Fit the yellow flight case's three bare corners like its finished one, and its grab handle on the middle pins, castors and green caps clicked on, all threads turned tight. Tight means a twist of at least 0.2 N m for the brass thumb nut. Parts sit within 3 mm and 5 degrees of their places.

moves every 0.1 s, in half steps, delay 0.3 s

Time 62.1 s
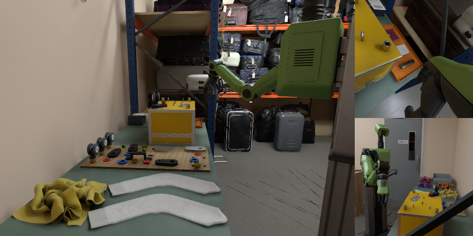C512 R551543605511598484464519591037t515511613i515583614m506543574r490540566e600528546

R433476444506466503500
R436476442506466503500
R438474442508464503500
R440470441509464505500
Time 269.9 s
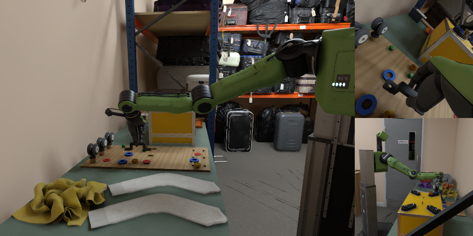C512 R456577480510600500507500600016t515531624i524563625m505562626r490542556e524528461

R493472449491480495500
R490492428489472492500
R491502420489466492500
R492502416489464494500
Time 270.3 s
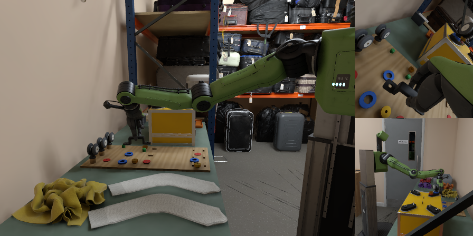C512 R455568476512599498500502600016t515531624i524563625m505562626r490542556e523526461

R492500416489464494500
R494498416489464494500
R496496417489464494500
R496494415489464494500
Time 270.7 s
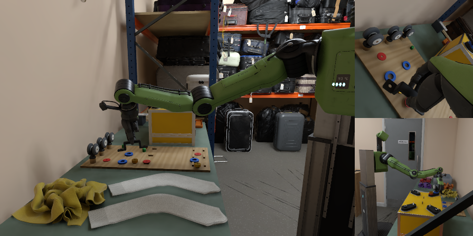C512 R454568458518598494475511596016t515531624i524563625m505562626r490542556e523528455

R500490415490464497500
R502488417490464497500
R502486417490464497500
R504484416492462499500
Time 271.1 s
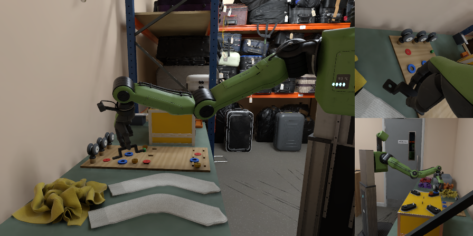C512 R453567440525597492451520585016t515531624i524563625m505562626r490542556e523530447

R506482416492462499500
R508480418492464499500
R509478421494464501500
R511476421493462503500
